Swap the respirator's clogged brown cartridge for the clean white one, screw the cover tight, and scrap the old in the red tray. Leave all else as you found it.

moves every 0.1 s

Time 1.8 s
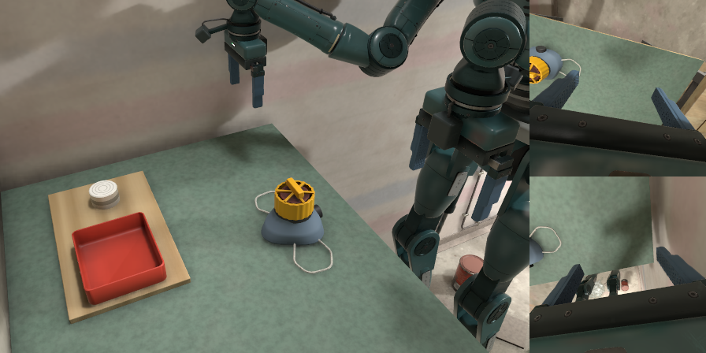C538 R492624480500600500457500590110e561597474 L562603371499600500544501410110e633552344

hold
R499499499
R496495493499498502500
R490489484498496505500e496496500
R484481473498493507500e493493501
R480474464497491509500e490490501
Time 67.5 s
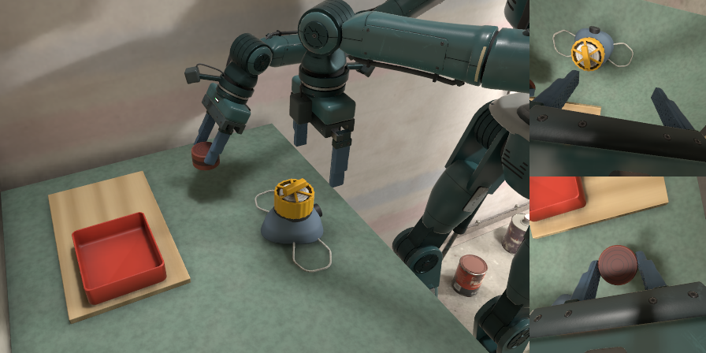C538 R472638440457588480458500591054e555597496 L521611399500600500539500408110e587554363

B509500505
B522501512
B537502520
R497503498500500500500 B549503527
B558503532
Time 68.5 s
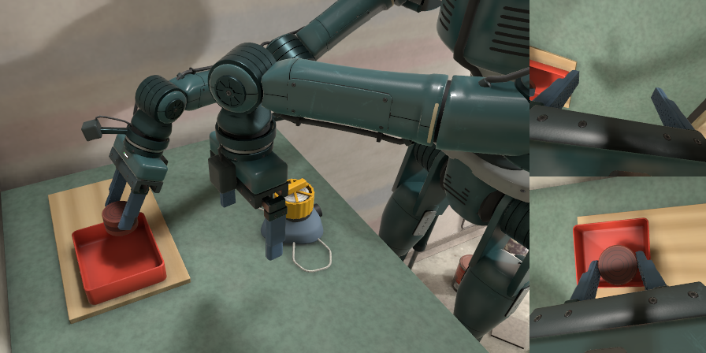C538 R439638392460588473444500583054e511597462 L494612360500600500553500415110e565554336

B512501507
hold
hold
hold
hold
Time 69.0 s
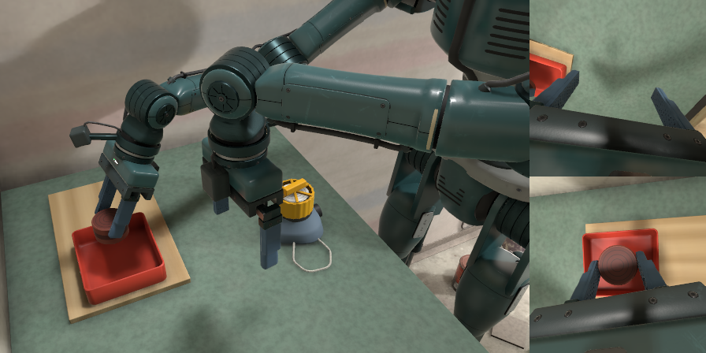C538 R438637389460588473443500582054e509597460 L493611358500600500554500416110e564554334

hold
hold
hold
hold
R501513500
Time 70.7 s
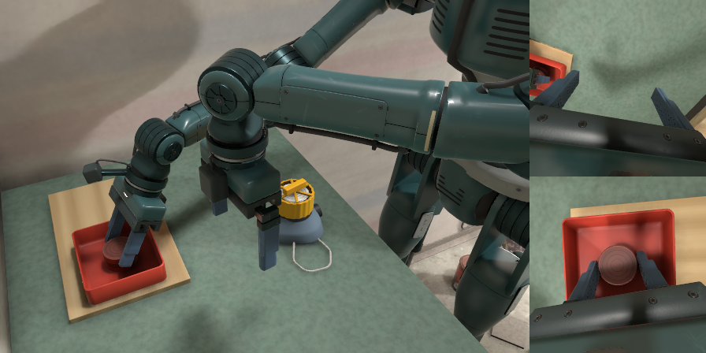C538 R439654389461588473443500582061e512601458 L493611358500600500554500416110e564554334

hold
hold
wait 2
R500494500
R500482500
R501469501500500500540
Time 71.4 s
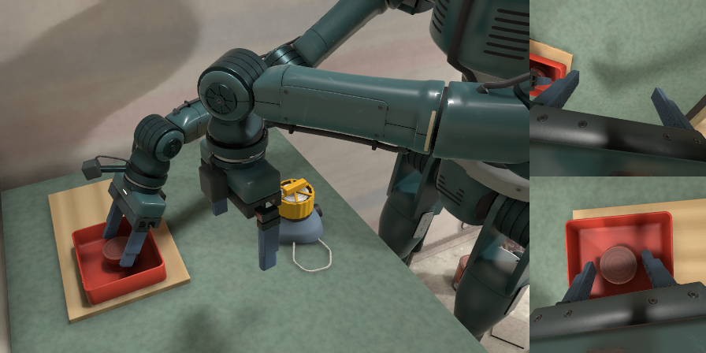C538 R439651389461588473443500582070e511601459 L493611358500600500554500416110e564554334

R503461503
R507457505
R511455508
R512459509
R511468508
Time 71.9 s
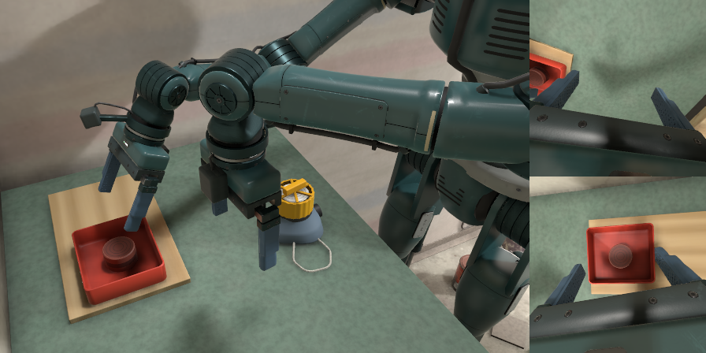C538 R443629392460588473443500582110e509600464 L493611358500600500554500416110e564554334

R508480504
R503491502
hold
hold
hold
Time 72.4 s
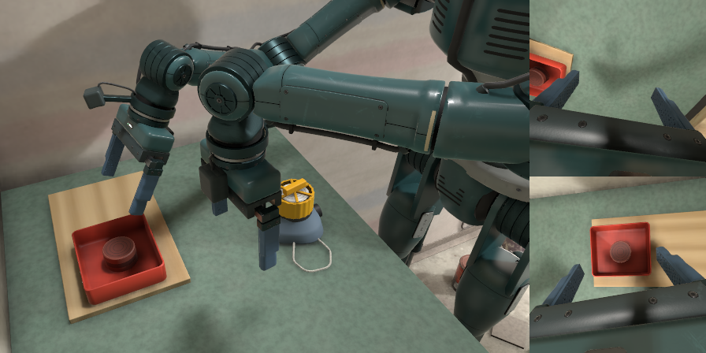C538 R445624393461588473443500582110e508600466 L493611358500600500554500416110e564554334

hold
hold
hold
hold
hold
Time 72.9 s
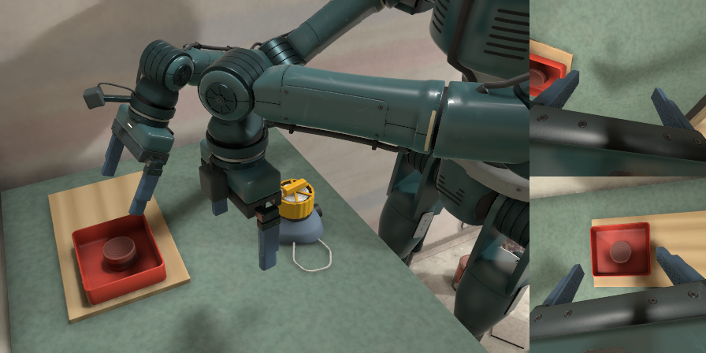C538 R445624393461588473443500582110e508600465 L493611358500600500554500416110e564554334

hold
hold
hold
hold
hold
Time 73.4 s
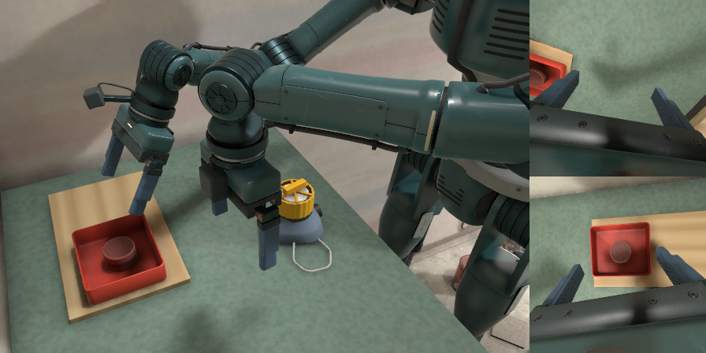C538 R445624393461588473443500582110e508600465 L493611358500600500554500416110e564554334

done
